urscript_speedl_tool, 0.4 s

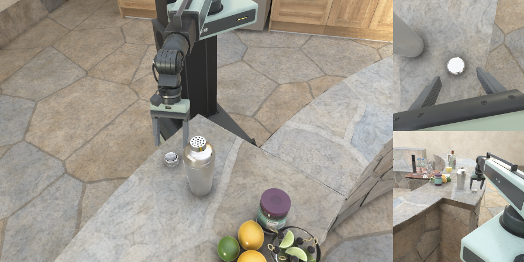R -114 705 637, -6 94 -32, -98 0 18, 79. Camera 762, -3 72 70, 100 5 0

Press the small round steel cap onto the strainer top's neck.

speedl(in_tool([-0.028, 0.000, 0.076, 0.00, 0.04, 0.00]), a=5)
rq_move(71)
